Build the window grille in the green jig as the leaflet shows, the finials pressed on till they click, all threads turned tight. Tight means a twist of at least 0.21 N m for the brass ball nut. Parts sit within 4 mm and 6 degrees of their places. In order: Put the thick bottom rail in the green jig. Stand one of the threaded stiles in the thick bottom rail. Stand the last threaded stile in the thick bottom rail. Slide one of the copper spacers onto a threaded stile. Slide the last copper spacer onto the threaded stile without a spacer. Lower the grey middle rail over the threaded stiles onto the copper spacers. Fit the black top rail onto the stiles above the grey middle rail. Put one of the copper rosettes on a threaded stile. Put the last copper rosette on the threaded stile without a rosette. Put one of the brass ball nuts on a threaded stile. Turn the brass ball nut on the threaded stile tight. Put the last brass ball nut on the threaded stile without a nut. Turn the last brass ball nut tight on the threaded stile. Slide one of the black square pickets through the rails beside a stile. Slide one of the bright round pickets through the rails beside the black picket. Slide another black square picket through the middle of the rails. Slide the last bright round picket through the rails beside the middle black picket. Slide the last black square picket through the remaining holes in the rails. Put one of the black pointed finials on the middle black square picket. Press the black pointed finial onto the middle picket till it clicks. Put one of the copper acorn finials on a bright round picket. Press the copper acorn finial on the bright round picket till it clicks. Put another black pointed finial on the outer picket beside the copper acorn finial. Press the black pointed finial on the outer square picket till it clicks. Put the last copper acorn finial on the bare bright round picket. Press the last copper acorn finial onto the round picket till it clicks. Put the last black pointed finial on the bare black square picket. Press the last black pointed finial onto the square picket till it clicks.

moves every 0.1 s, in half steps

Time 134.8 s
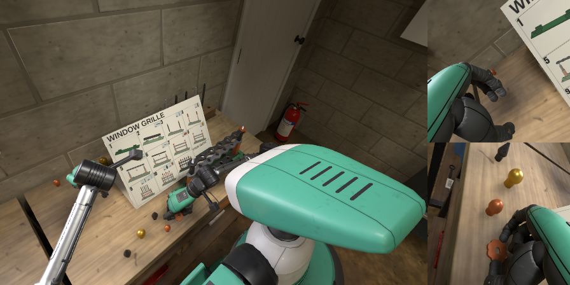C545 R502702346500600496409498460016t517524606i517566608m506543574r490540566l478539560e592669408 L445648338500600501572501430039t515480624i524426626m507426625r490460566l479461559e460622238

R500508500t501504499i501495498m500500498
Rm500500497r500500497l501501498
R500508500501500498500t501504499r500500497l501500498
Rt501505499i501494499m500500497
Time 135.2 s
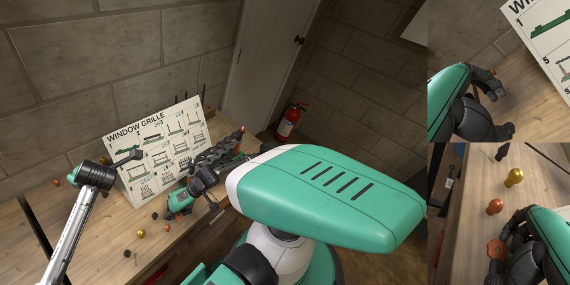C545 R502702346500600497409499460015t517525606i518567607m506543571r490540563l479540557e592669408 L445648338500600501572501430039t515480624i524426626m507426625r490460566l479461559e460622238

hold
Rt500506498i501492498m500501498r500501498l500501498
hold
Rt500507497i501491497m500501498r500501498l500501498
R500500500
R500496500t501508497i502490496m500500498r500501498l500500499
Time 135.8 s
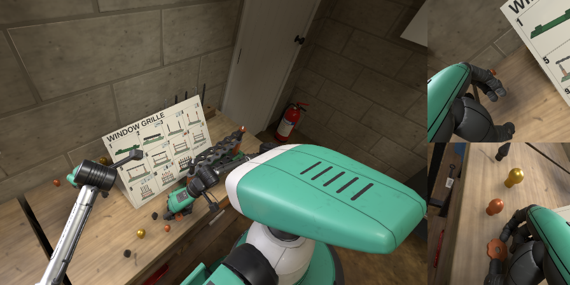C545 R502702346500600497409499459015t517525606i517567608m506544567r490542560l479541554e591669408 L445648338500600501572501430039t515480624i524426626m507426625r490460566l479461559e460622238

R498494499
R498488499t500510496i502489495m500500498r500501498l500500499
R501486498
R500486500t500511496i502487495m500501498r499500498l500501498
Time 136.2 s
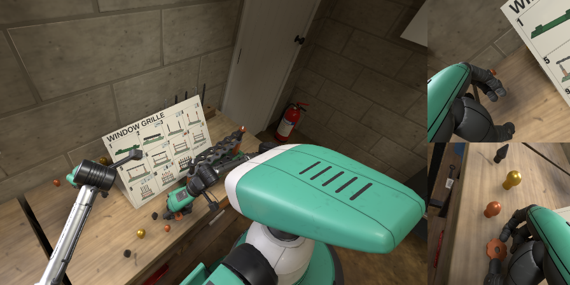C545 R502700346500600497409499460015t517525607i517567608m506544565r490543558l478541553e591669408 L445648338500600501572501430039t515480624i524426626m507426625r490460566l479461559e460622238

R500488500
R500490500
hold
hold
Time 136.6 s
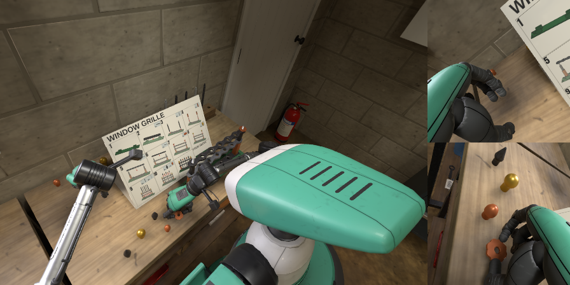C545 R502698346500600497409499460016t517525607i518566608m506545564r490542556l478542551e590668408 L445648338500600501572501430039t515480624i524426626m507426625r490460566l479461559e460622238

hold
R519488501501506498500
R540474501502512497500
R555448503503518492500t501512495i502487494m500500499r500501499
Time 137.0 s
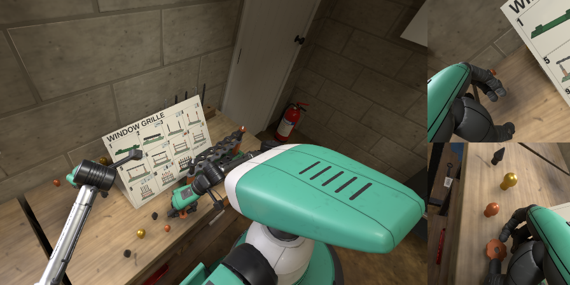C545 R508695346502600498406501465016t517525607i518566608m506545564r490542556l478542551e592667409 L445648338500600501572501430039t515480624i524426626m507426625r490460566l479461559e460622238

R557426509503524488500
R541408518503524488500
R521396526504522491500
R503390536502518494500
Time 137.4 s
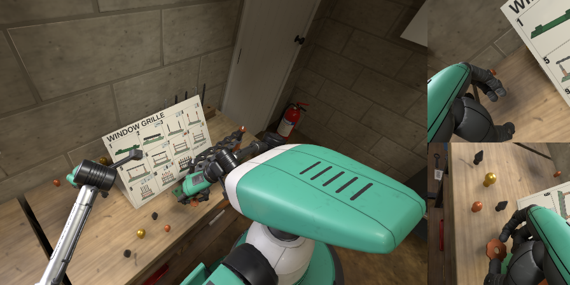C545 R515675351508600499402508481016t517525607i517566608m506545563r490543556l478542551e591659412 L445648338500600501572501430039t515480624i524426626m507426625r490460566l479461559e460622238

R491390542499516497500e475440512
R485394548500514500500
R483398554501512503500
R483404561501510503500
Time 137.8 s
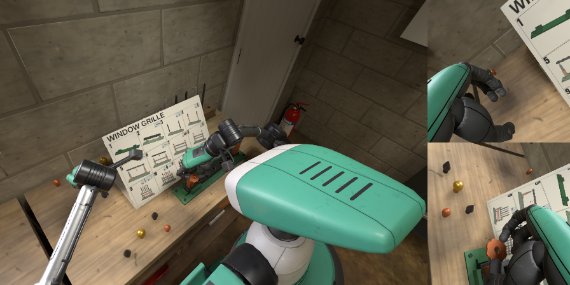C545 R512654361507600498401507490016t517525607i517566608m506545563r490543556l478542551e587648414 L445648338500600501572501430039t515480624i524426626m507426625r490460566l479461559e460622238

R485416569499510504500
R489446570499510504500
R496482564499510504500
R501514542501508503500
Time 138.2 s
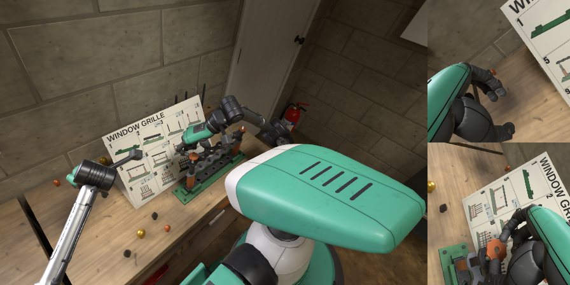C545 R510645375504600497400504497016t517525607i517566608m506545563r490543556l478542551e590643416 L445648338500600501572501430039t515480624i524426626m507426625r490460566l479461559e460622238

R501528520
R501522503
R500510500
hold
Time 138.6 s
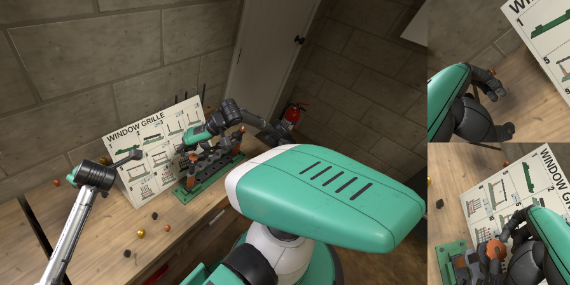C545 R510649376504600498400504498016t517525607i517566608m506545563r490543556l478542551e593646416 L445648338500600501572501430039t515480624i524426626m507426625r490460566l479461559e460622238

hold
hold
R501504498499500504500
R502508497498500506500
R503510499
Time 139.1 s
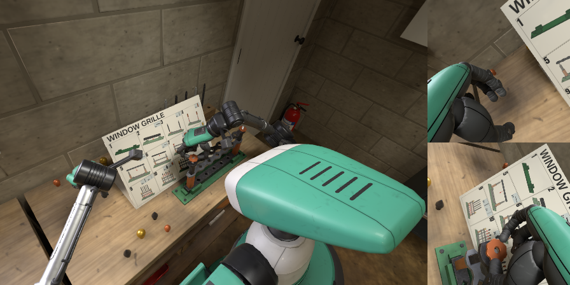C545 R510650376502600497400502498016t517525607i517566608m506545563r490543556l478542551e594647416 L445648338500600501572501430039t515480624i524426626m507426625r490460566l479461559e460622238

R502508501
R500508500
R500510500
R500510500
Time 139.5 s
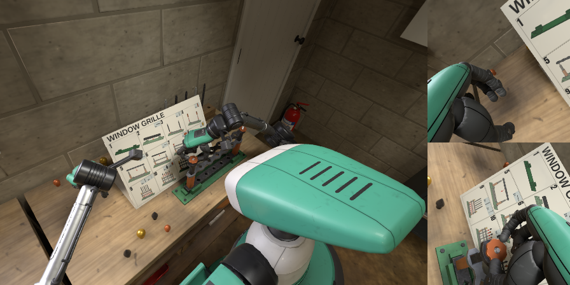C545 R510652376502600497400501498016t517525607i517566608m506545563r490543556l478542551e596648416 L445648338500600501572501430039t515480624i524426626m507426625r490460566l479461559e460622238

R500510500
R501510498
R501510498
R500510500
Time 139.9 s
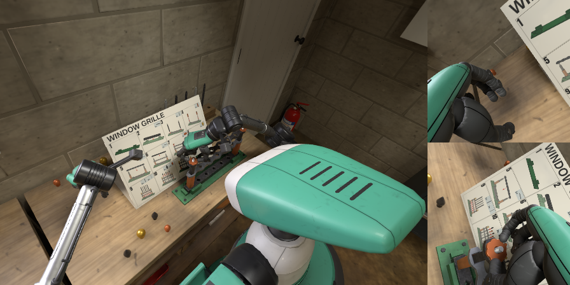C545 R510654376502600497400501498016t517525607i517566608m506545563r490543556l478542551e596649416 L445648338500600501572501430039t515480624i524426626m507426625r490460566l479461559e460622238

R500510500
hold
R500498500
hold
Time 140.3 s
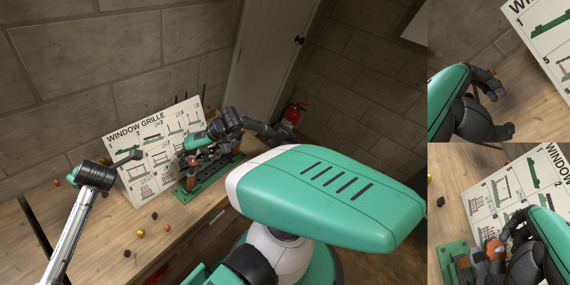C545 R510655376501600497400501498016t517525607i517566608m506545563r490543556l478542551e597649416 L445648338500600501572501430039t515480624i524426626m507426625r490460566l479461559e460622238

R500500500
hold
hold
hold
R500498500t500508496i501492496
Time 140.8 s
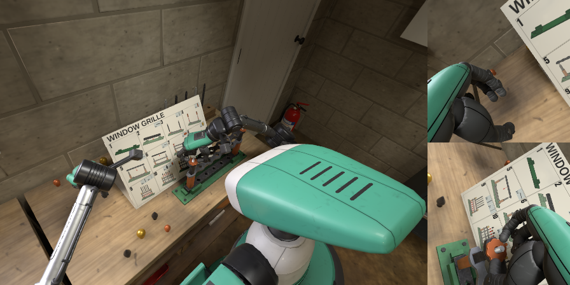C545 R510655376501600497400501498016t517525607i517566608m506545563r490543556l478542551e597649416 L445648338500600501572501430039t515480624i524426626m507426625r490460566l479461559e460622238

Rt500502499i500498499
Rt500499500i500501500
R501496498t500498500i500501500
R501488498t500497500i500502500
